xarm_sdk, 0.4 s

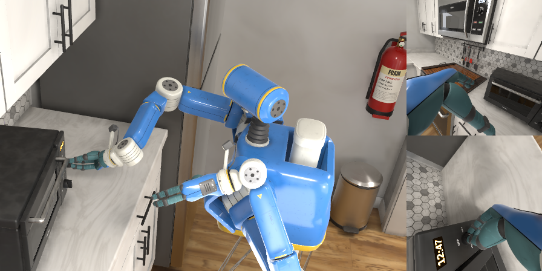R 642 125 1096, 95 30 -8, 11 -56 -82, 4, tips 12 39 124, 20 55 125, 4 61 125. L 233 405 1293, 72 -35 -60, -49 -87 -8, 96, tips 15 12 123, 21 -106 124, 4 -106 125. Base. Camera 6 1462 2170, 13 -83 -54, -97 -21 10
right.set_servo_cartesian([642.4, 124.5, 1095.6, -95.4, -34.3, -69.2])
right.set_gripper_position(35)
right.move_thumb(12.3, 38.8, 124.0)
right.move_index(20.1, 55.0, 125.0)
right.move_middle(4.5, 60.6, 125.0)
left.set_servo_cartesian([232.9, 405.3, 1292.7, -172.5, -52.8, -35.2])
left.set_gripper_position(850)
left.move_thumb(15.2, 11.9, 123.1)
left.move_index(21.2, -105.6, 124.3)
left.move_middle(4.1, -106.1, 125.3)
base.move(0.0, 0.0, 0.0)

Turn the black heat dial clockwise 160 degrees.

right.set_servo_cartesian([641.9, 127.2, 1092.0, -90.5, -5.4, -70.5])
right.set_gripper_position(0)
right.move_thumb(23.2, 74.8, 104.0)
right.move_index(19.8, 32.5, 113.8)
right.move_middle(5.2, 47.0, 119.3)
left.set_servo_cartesian([233.2, 407.3, 1292.0, -172.6, -52.8, -35.1])
